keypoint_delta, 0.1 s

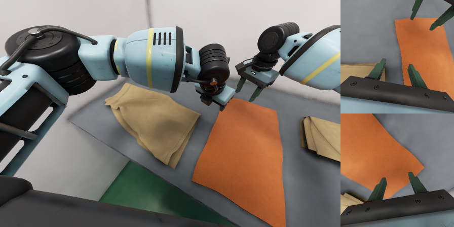R 322 307 389, 5 100 3, -45 0 90, 60. L 172 303 327, 37 86 34, 66 1 -75, 60. Base. Head 8 48. Camera 1231, 0 74 67, 100 0 0

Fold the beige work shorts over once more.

R500501501500499500500499500 L500500501500501499500501499 B511503541 E501500
